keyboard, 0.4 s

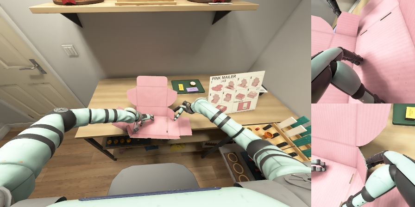R 125 588 393, -67 69 -29, 5 42 91, 81, tips 13 -11 103, 17 90 104, 3 90 106. L -62 665 381, -2 100 10, -86 3 -51, 81, tips 13 12 102, 18 -89 104, 4 -89 106. Base. Head -4 49. Camera 677, 0 76 64, 100 0 0

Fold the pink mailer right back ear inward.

R> a19 r1 s10 i8 q5 l13 index 0 -3 1 L> x7 middle 0 0 -1
